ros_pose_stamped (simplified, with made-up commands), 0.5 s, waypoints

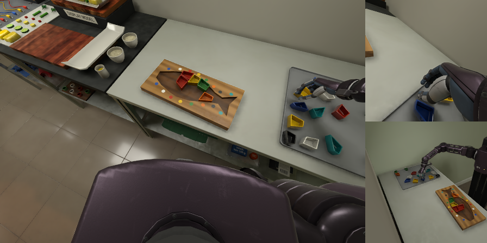R 478 -463 72, 3 26 -97, 100 6 5, 15, tips 13 26 105, 20 52 105, 5 53 105, -8 34 56, -18 33 50. Base. Camera 110 3 499, 41 5 -91, 11 -99 0
pose: {position: {x: 0.4784, y: -0.4628, z: 0.0718}, orientation: {x: -0.677, y: -0.724, z: -0.106, w: 0.078}}
gripper: {position: 0.0147}
thumb: {thumb_x: 0.0125, thumb_y: 0.0255, thumb_z: 0.1045}
index: {index_x: 0.0200, index_y: 0.0525, index_z: 0.1053}
middle: {middle_x: 0.0054, middle_y: 0.0532, middle_z: 0.1054}
ring: {ring_x: -0.0081, ring_y: 0.0341, ring_z: 0.0556}
little: {little_x: -0.0176, little_y: 0.0327, little_z: 0.0502}
base: {forward: 0.0000, left: 0.0000, turn_left: 0.000}

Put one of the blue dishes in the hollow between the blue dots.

pose: {position: {x: 0.4715, y: -0.5002, z: 0.0500}, orientation: {x: -0.651, y: -0.746, z: -0.111, w: 0.088}}
gripper: {position: 0.0150}
thumb: {thumb_x: 0.0125, thumb_y: 0.0257, thumb_z: 0.1045}
index: {index_x: 0.0200, index_y: 0.0532, index_z: 0.1052}
middle: {middle_x: 0.0054, middle_y: 0.0531, middle_z: 0.1054}
ring: {ring_x: -0.0081, ring_y: 0.0340, ring_z: 0.0547}
little: {little_x: -0.0174, little_y: 0.0327, little_z: 0.0503}
base: {forward: 0.0000, left: -0.0002, turn_left: 0.000}
